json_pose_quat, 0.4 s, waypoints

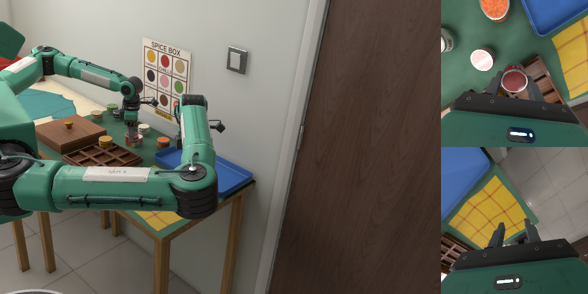R 567 -200 178, -1 0 -100, -27 -96 0, 44. L 583 242 88, 0 -1 -100, -49 -87 1, 53. Camera -32 -1078 814, 56 69 -46, 80 -59 10
{"right": {"position": [0.567, -0.200, 0.178], "rotation": [0.002, 0.990, -0.138, -0.003], "gripper": 0.044}, "left": {"position": [0.583, 0.242, 0.088], "rotation": [0.003, 0.968, -0.251, 0.000], "gripper": 0.053}}

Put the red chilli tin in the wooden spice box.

{"left": {"position": [0.530, 0.261, 0.080], "rotation": [0.004, 0.968, -0.251, -0.003], "gripper": 0.043}}
